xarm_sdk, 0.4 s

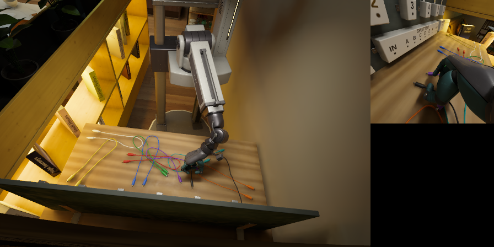R 608 -59 50, 47 -3 -88, -6 -100 0, 8, tips 18 29 105, 18 67 105, 6 36 86, -8 31 78, -18 32 70. Base. Camera 907 -211 899, -57 15 -81, 12 99 9
arm.set_servo_cartesian([608.1, -59.0, 50.4, -179.9, -27.8, -3.2])
arm.set_gripper_position(75)
arm.move_thumb(17.8, 28.6, 104.5)
arm.move_index(17.7, 67.4, 105.4)
arm.move_middle(5.9, 36.3, 86.4)
arm.move_ring(-8.2, 31.3, 77.9)
arm.move_little(-18.3, 32.1, 70.3)
base.move(0.0, 0.0, 0.0)

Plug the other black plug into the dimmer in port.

arm.set_servo_cartesian([631.3, -58.9, 18.8, -180.0, -27.8, -2.5])
arm.move_index(17.7, 67.6, 105.3)
arm.move_middle(5.7, 36.6, 86.6)
arm.move_ring(-8.5, 31.0, 76.9)
arm.move_little(-18.1, 32.0, 70.3)
